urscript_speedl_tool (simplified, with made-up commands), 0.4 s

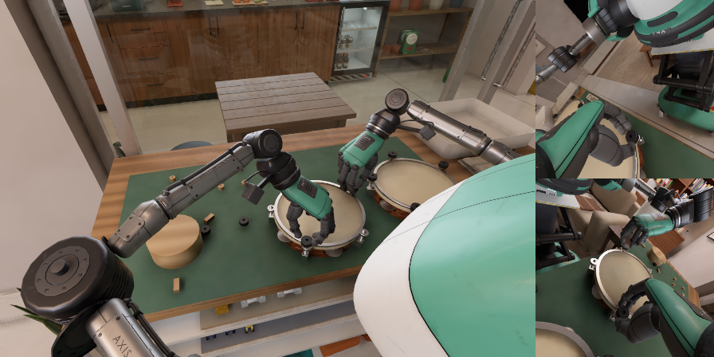R 221 486 555, 1 100 -1, -85 0 -53, 19, tips 15 32 123, 24 65 125, 7 66 125, -10 40 64, -21 39 58. L 79 474 383, -1 100 -1, -95 -1 31, 21, tips 16 -27 124, 23 -64 125, 6 -62 125, -10 -43 56, -22 -42 51. Base. Camera 569, -1 64 77, 100 1 0

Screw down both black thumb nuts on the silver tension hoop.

right: speedl(in_tool([0.001, 0.004, 0.004, 0.00, 0.01, 1.98]), a=5)
right: rq_move(249)
right: set_thumb([0.002, 0.014, -0.003])
right: set_index([-0.001, -0.010, -0.002])
right: set_middle([-0.001, -0.009, -0.002])
right: set_ring([0.000, 0.000, -0.008])
right: set_little([-0.001, 0.000, -0.007])
left: speedl(in_tool([0.002, 0.004, -0.002, 0.01, -0.01, -1.98]), a=5)
left: rq_move(170)
left: set_thumb([0.000, 0.006, 0.000])
left: set_index([0.000, -0.012, 0.000])
left: set_middle([0.000, -0.017, 0.000])
left: set_ring([0.000, 0.009, 0.014])
left: set_little([0.000, 0.005, 0.012])
set_base([0.000, 0.000, 0.000])
